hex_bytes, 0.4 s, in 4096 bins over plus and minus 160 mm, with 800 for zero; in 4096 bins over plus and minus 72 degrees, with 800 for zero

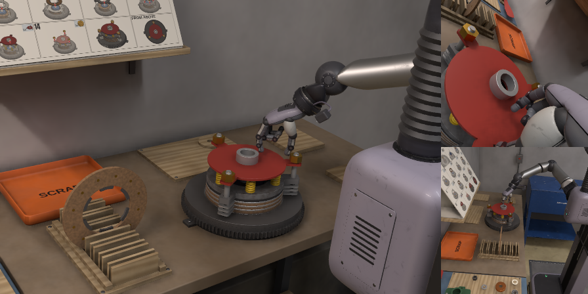R 160 538 1189, 0 100 0, -97 0 25, 27, tips 5 13 104, 13 69 105, 5 36 62, -9 33 56. Base. Camera 676, 3 41 91, 100 -8 0

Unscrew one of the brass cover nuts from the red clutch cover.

80F6AF7FA800800800A4E7F07CE7FF800800800800800800800800800803800802
